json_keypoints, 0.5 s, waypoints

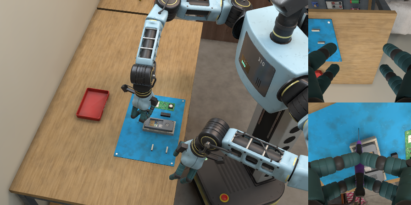R 501 -58 79, -2 3 -100, -74 -68 -1, 0, tips 19 -6 109, 19 7 109, -19 6 110, -19 -6 110. L 475 231 173, 31 -17 -94, 48 88 0, 65, tips 19 41 131, 19 -41 131, -19 -41 131, -19 41 131. Base. Camera 707 680 1135, -19 -59 -79, -95 31 0
{"right": {"points": [502.6, -61.5, 199.1, 508.0, -51.5, 79.2, 493.3, -65.1, 79.1], "thumb": [18.6, -6.0, 109.1], "index": [18.6, 7.2, 109.2], "middle": [-18.6, 6.4, 109.9], "ring": [-18.6, -6.3, 109.9]}, "left": {"points": [437.5, 251.1, 285.7, 495.1, 268.3, 173.4, 454.1, 193.2, 173.5], "thumb": [18.6, 41.0, 131.0], "index": [18.6, -40.6, 131.2], "middle": [-18.6, -40.7, 131.2], "ring": [-18.6, 40.8, 131.2]}, "base": [0.0, 0.0, 0.000]}

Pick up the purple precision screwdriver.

{"right": {"points": [517.0, -50.2, 199.5, 526.8, -46.2, 79.5, 507.4, -50.9, 79.4], "thumb": [18.6, -5.7, 108.1], "index": [18.6, 5.4, 108.3], "middle": [-18.6, 5.4, 108.5], "ring": [-18.6, -5.4, 108.5]}, "left": {"points": [437.5, 251.0, 285.8, 495.2, 268.3, 173.5, 454.0, 192.9, 173.5], "thumb": [18.6, 41.5, 131.1], "index": [18.6, -40.6, 131.4], "middle": [-18.6, -40.6, 131.4], "ring": [-18.6, 40.6, 131.4]}}
